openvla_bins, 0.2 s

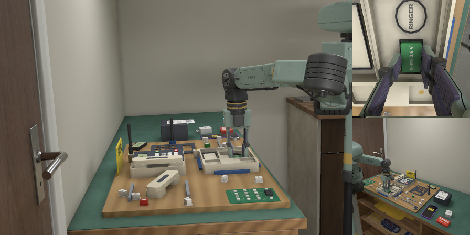R 200 118 1461, 5 98 18, 100 -5 1, 31. Base. Camera 436, -5 -98 -18

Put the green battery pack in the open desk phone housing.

128 129 128 128 128 128 88 128 128 128
